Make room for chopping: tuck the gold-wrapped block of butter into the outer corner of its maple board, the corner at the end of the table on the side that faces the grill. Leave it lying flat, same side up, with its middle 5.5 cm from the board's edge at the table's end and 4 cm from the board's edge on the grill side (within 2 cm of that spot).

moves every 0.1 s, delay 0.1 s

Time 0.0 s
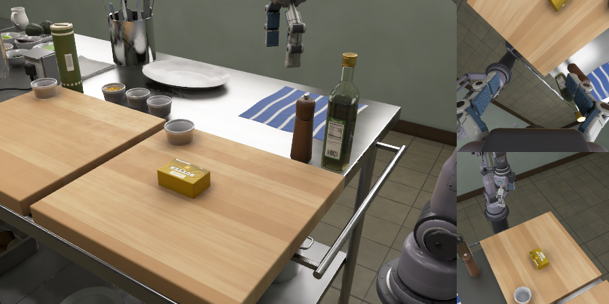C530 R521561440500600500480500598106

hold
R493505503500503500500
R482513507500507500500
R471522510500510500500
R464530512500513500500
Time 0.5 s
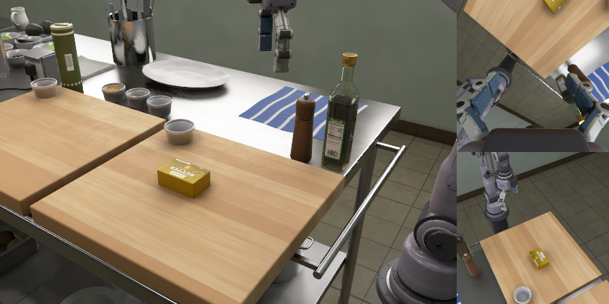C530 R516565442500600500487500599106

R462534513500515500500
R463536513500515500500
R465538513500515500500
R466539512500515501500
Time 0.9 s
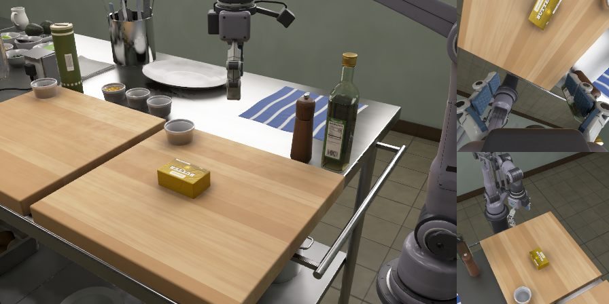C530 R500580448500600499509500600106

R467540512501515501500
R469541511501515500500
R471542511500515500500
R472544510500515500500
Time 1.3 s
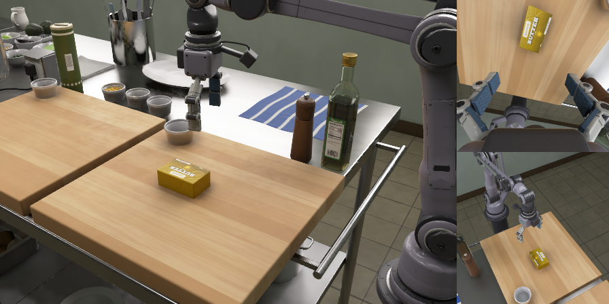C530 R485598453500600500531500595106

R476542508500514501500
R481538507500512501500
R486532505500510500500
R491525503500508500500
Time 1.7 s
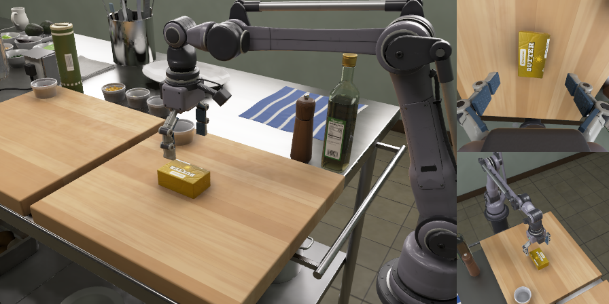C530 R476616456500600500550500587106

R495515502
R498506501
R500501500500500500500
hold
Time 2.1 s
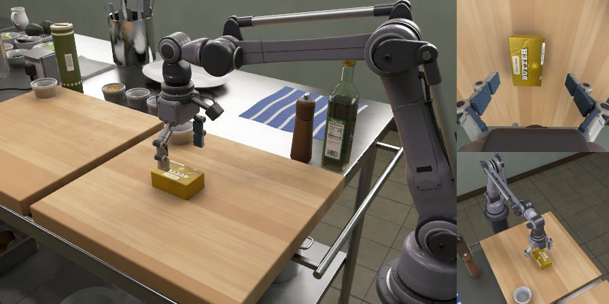C530 R474621457500600500554500584106

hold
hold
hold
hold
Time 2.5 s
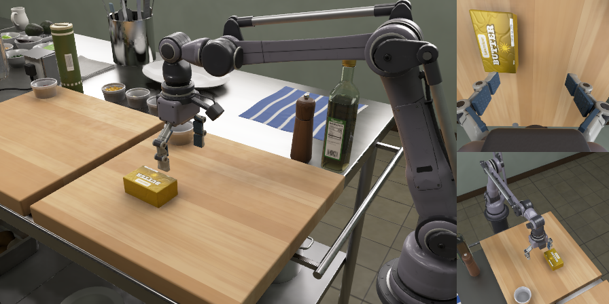C530 R474621457500600500555500584106

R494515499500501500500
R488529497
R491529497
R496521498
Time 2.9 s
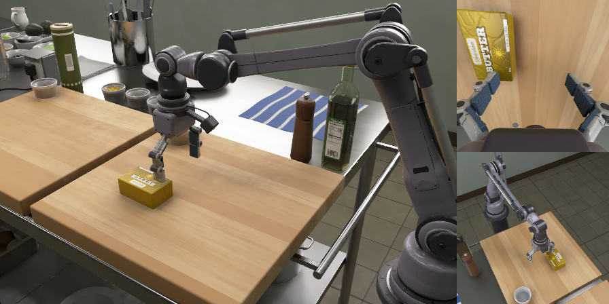C530 R471629456500600500555500583106

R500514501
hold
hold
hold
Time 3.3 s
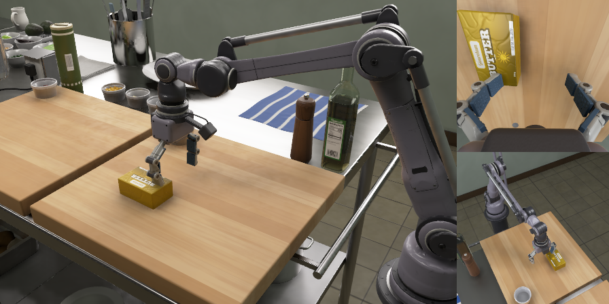C530 R470631454498600496555505583106

R502500505
R500490504
R487481496504501497500
R475479490504502498500
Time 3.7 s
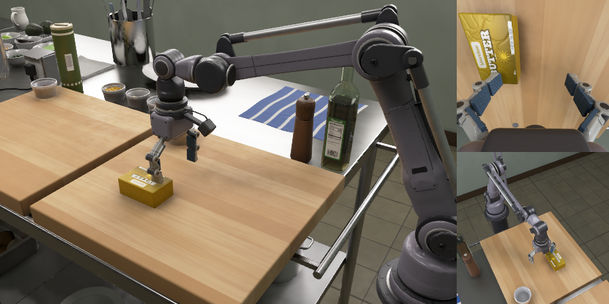C530 R469628455499600499556501583105

R468493487504502498500
R467510488504502498500
R477521492
R490524497
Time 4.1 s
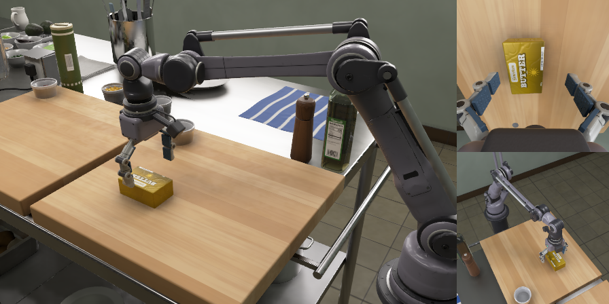C530 R456628450503600504558495581106

R498522500
R500517501
R500509501
hold
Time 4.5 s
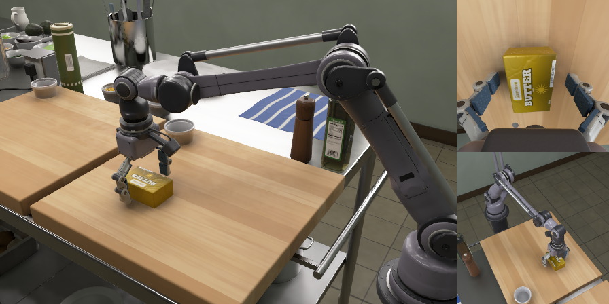C530 R455636450502600504558495581106

hold
hold
R501500500500500500460
R501500500500500500460
R500500500500500500460
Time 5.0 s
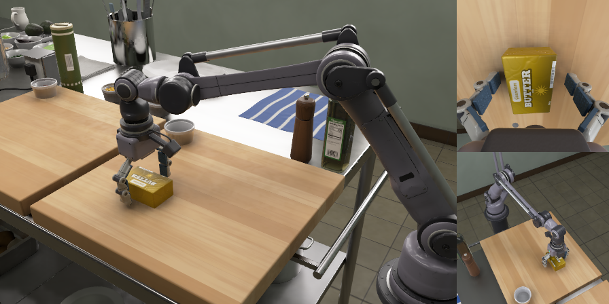C530 R455636450502600504558495581098

R500500500500500500460
R502504504501500499460
R501505502502500499490
R502500500502500499490
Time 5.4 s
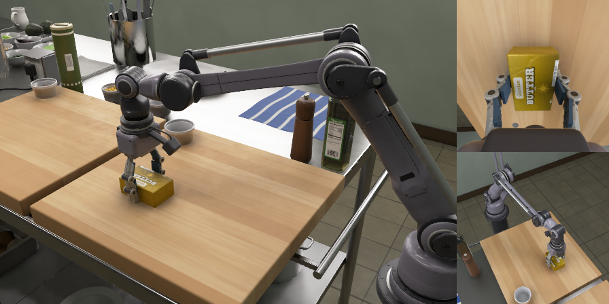C530 R454635450501600502558497581061

R504492496502500499490
R509484486501500499500
R515479475
R520480467
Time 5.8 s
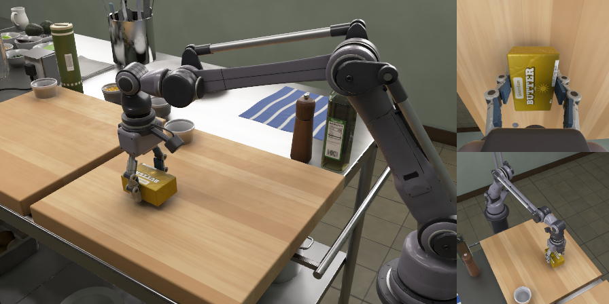C530 R456632447502600504558495581061

R522485462499499500500
R524489459
R525492458499499500500
R525494458498499501500
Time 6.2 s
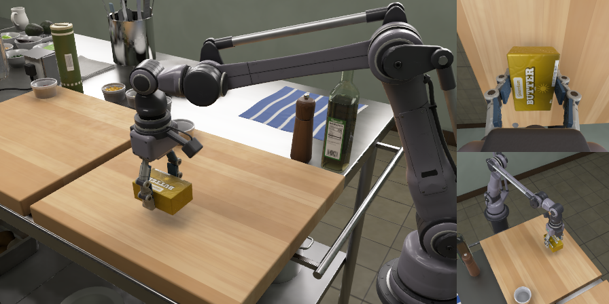C530 R467625429502600504557496582061

R525496458
R525498457
R526500457499499500500
R526501458
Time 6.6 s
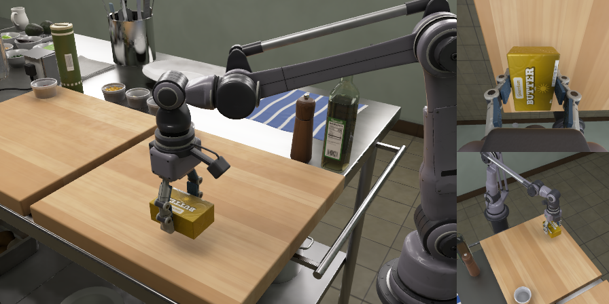C530 R477624412501600502557498582061

R525503458498499500500
R523506461
R520508466
R516510473499500500500
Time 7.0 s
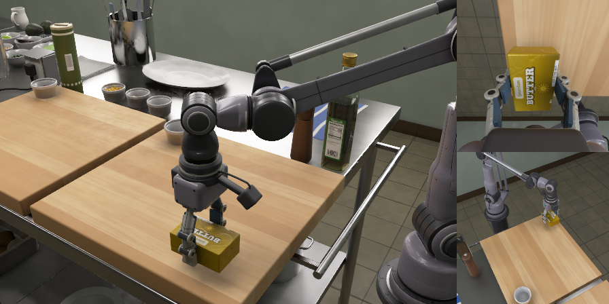C530 R489626393500600501556499583061

R511512482
R506510491
R502504497
R500500499
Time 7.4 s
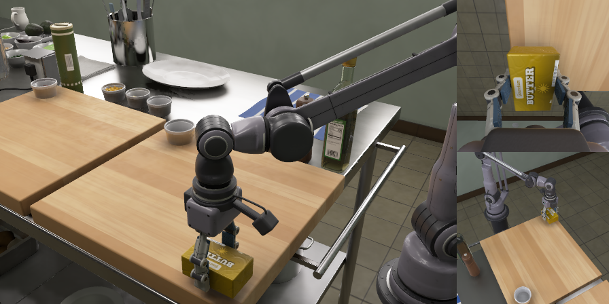C530 R493631386500600500556500583061

hold
hold
R500506501
R501513502
R501513502
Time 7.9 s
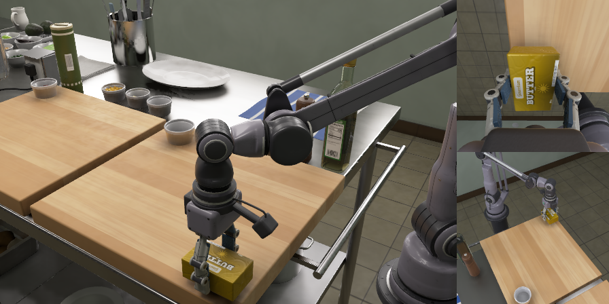C530 R493633386500600500556500583061

R500508501
R500504500
hold
hold
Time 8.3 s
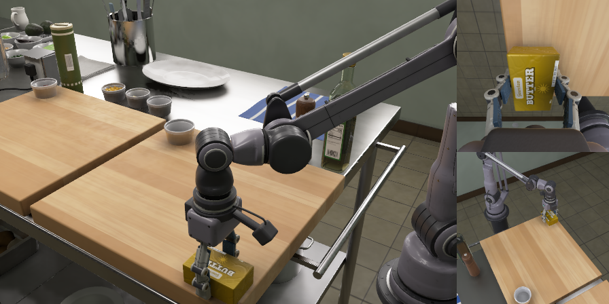C530 R494635386501600501555499583061

R500504500499500501540
R500504500499500501540
R500504500499500501540
R500501500500500500534
R500500500500500500500
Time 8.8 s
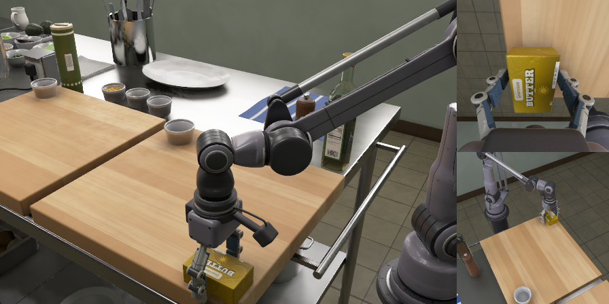C530 R494636386500600500555500583094

hold
R500491500
R500474500
R499459500
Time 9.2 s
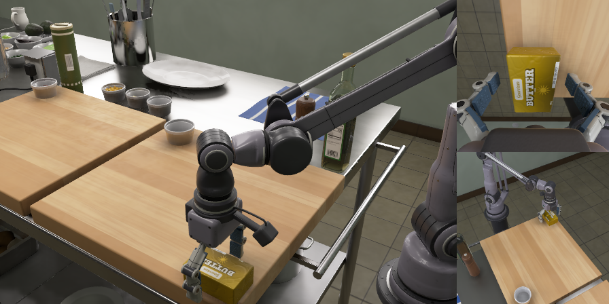C530 R494635386500600500555500583106

R499451500
R500451500
R500457500
R500471500
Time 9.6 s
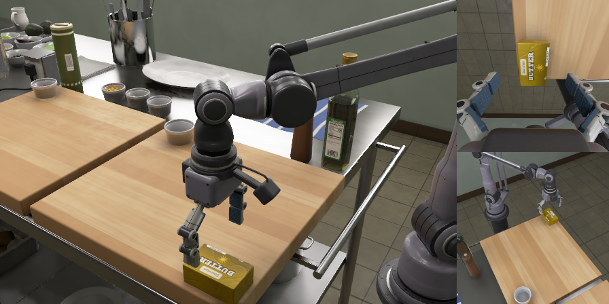C530 R494615386500600500555500583106

R500487500
hold
hold
hold
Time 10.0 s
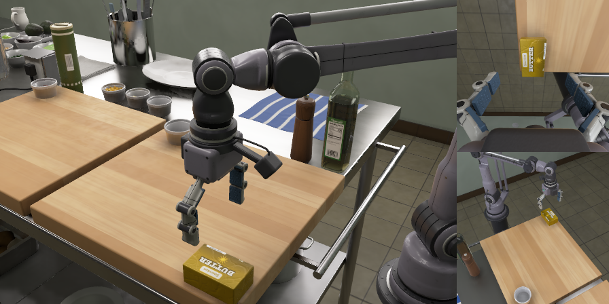C530 R494607386500600500555500583106

hold
hold
hold
hold
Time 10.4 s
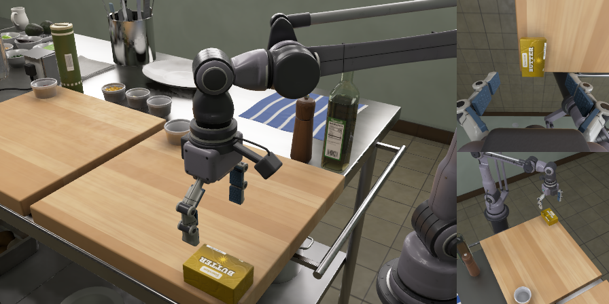C530 R494608386500600500555500583106

hold
hold
hold
hold
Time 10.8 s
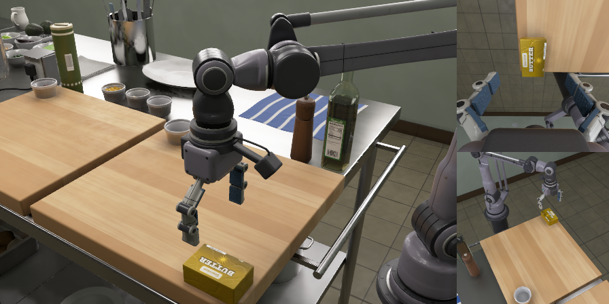C530 R494608386500600500555500583106

done
